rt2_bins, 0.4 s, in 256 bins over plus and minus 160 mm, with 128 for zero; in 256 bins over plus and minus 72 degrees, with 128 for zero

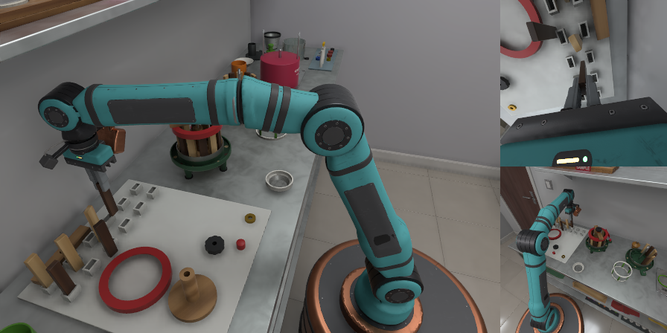R 831 -260 972, 0 0 -100, 83 -56 0, 10. Base. Camera 600 414 1499, -18 -76 -62, -97 25 -2

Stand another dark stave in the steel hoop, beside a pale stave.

0 99 73 149 128 128 132 255 128 128 128
